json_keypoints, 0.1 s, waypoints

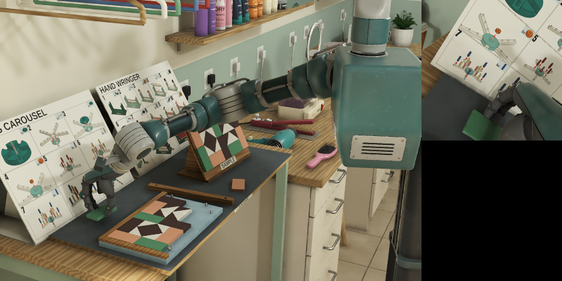R 661 -65 935, 2 0 -100, 90 -43 2, 31, tips 14 19 125, 23 65 126, 6 65 126, -10 40 57, -21 40 52. Base. Camera 245 1249 1609, 10 -93 -34, -99 -11 1
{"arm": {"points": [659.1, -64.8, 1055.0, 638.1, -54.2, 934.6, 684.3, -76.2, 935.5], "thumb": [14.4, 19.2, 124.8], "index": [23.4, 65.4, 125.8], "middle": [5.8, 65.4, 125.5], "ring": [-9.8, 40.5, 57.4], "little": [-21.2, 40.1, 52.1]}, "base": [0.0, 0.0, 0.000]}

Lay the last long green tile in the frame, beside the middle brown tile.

{"arm": {"points": [637.2, -66.4, 1069.8, 622.3, -59.7, 949.4, 656.4, -75.4, 950.2], "thumb": [16.2, 34.7, 122.2], "index": [22.6, 59.0, 124.3], "middle": [5.6, 59.2, 123.4], "ring": [-9.5, 40.2, 57.3], "little": [-20.5, 39.7, 52.5]}, "base": [-0.1, 0.1, 0.000]}
